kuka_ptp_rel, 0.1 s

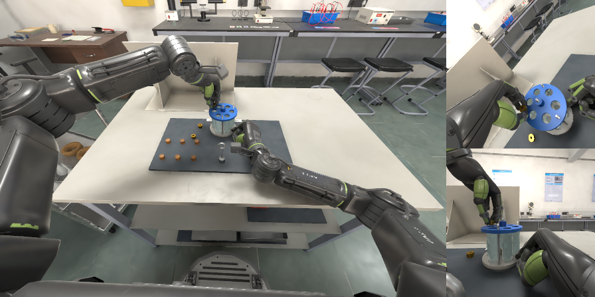R joints 49 34 -71 115 -19 -61 115, 547 -18 876, 62 54 -57, 78 -32 54, 0, tips 21 44 81, 17 51 125, 6 43 74, -10 41 66, -22 39 60. L joints 99 29 -87 87 72 -64 40, 596 63 964, 8 -3 -100, -92 38 -8, 8, tips 16 -35 124, 24 -59 125, 6 -58 124, -10 -41 57, -21 -40 52. Torso joints 307. Base. Head 2 48. Camera 94 6 1274, 67 3 -74, 4 -100 0

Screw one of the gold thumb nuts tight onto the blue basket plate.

R: GRIP(0.3)
L: PTP_REL {A1 -1.69, A2 -0.10, A3 2.53, A4 -3.56, A5 7.08, A6 0.29, A7 -14.26}
L: GRIP(0.0)
